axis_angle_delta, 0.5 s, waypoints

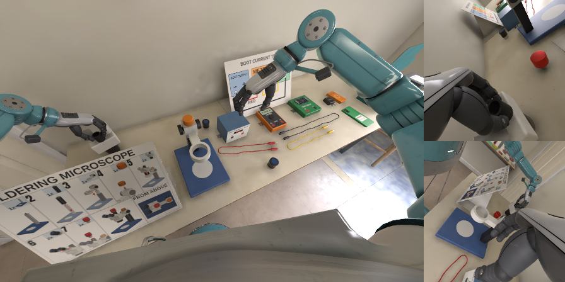R 456 -196 290, 0 0 -100, -5 100 0, 61, tips 15 9 124, 21 85 125, 4 85 125. L 561 395 137, 0 0 -100, -53 85 0, 25, tips 15 -25 124, 21 -66 126, 4 -65 125. Base. Camera 133 -12 609, 56 -9 -82, -16 -99 0

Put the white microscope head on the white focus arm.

right position: 0.0 0.0 0.0; gripper: 6.2; thumb: 0.0 -0.1 0.0; middle: 0.0 0.0 0.0
left position: 0.2 -0.1 0.0; rotation: -0.01 -0.06 1.00 7.8; gripper: 0.9; thumb: 0.1 -1.6 -0.4; index: 0.0 1.1 -0.3; middle: 0.0 0.4 -0.1
base: 0.0 0.0 0.0
